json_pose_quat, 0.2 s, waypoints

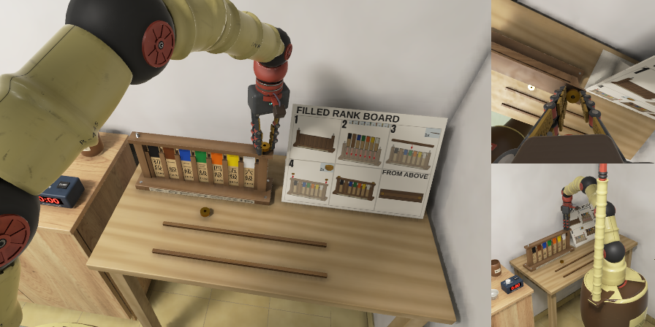R 696 -267 991, -1 1 -100, 43 -90 -1, 28. Base. Camera 21 -310 1605, 69 10 -72, 15 -99 0
{"arm": {"position": [0.696, -0.267, 0.991], "rotation": [0.004, -0.975, -0.220, 0.002], "gripper": 0.028}, "base": [0.000, 0.000, 0.000]}

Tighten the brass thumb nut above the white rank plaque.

{"arm": {"position": [0.698, -0.267, 0.991], "rotation": [0.003, -1.000, 0.029, 0.001], "gripper": 0.017}}
